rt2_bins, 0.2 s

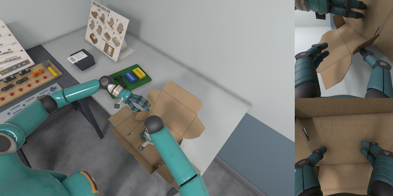R 469 -20 19, 8 2 -100, 0 100 2, 88, tips 0 -54 145, 12 52 146, -12 51 146. L 545 121 96, 24 -91 -34, -5 34 -94, 78, tips 0 49 146, 12 -47 147, -12 -46 147. Base. Camera 240 -182 759, 45 41 -80, 70 -72 2

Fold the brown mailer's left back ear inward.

0 128 128 128 128 128 128 78 128 129 128 128 128 128 128 128 128 126 105 123 128 128 128 163 128 130 127 128 127 127 128 127 127 128 128 128
